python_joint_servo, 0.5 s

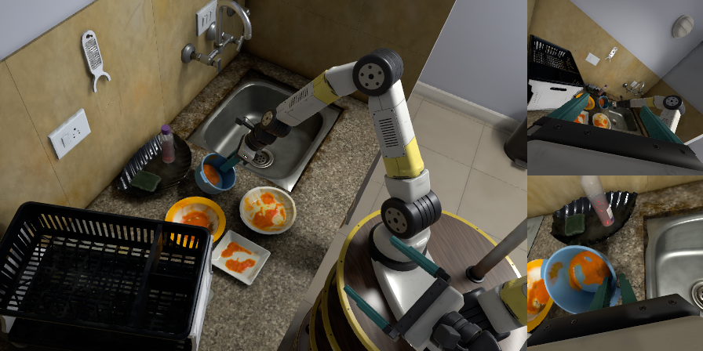R joints 72 28 24 116 45 6 111, 499 -563 909, 54 -15 -83, -48 -87 -15, 20. L joints 6 -21 -13 121 64 83 104, 394 74 1367, 33 -91 -24, -82 -40 41, 110. Camera 751 333 2072, -25 -56 -79, -95 28 10
right.servo_j([1.256, 0.482, 0.426, 2.018, 0.793, 0.107, 1.941])
right.gripper.move(0.020)
left.servo_j([0.100, -0.371, -0.227, 2.112, 1.114, 1.441, 1.809])
left.gripper.move(0.110)

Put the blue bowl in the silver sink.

right.servo_j([0.790, 0.448, -0.091, 1.910, 0.536, 0.358, 2.388])
right.gripper.move(0.000)
